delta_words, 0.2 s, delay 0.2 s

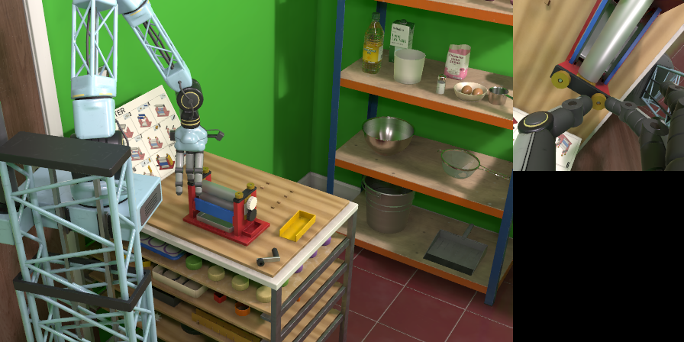R -206 1159 1940, -1 100 1, -6 1 -100, 17, tips 0 -21 175, 30 94 176, 0 19 178, -30 95 177. Base. Camera 1347, 0 51 86, 100 0 0

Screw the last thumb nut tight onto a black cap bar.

R left 1 away 1 cw 25 close 16t500509497i500500500m500484494r500500500 B500500500
